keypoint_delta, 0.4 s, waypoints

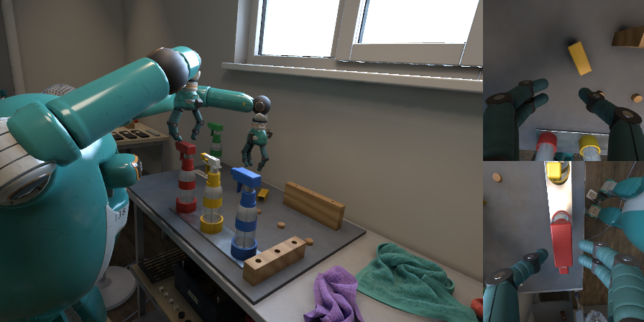R -167 227 930, -2 100 -2, -76 -3 -65, 42, tips 0 -30 146, 12 28 147, -12 29 146. L 79 358 1073, -2 100 1, 68 2 -74, 42, tips 0 30 145, 12 -29 146, -12 -29 147. Base. Camera 510, 2 31 95, 100 -8 0

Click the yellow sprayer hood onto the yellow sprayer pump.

R500494500504499503497499497t500500500i500500500m500500500 L546559488514499527489499474t500500500i500500500m500500500 B500500500
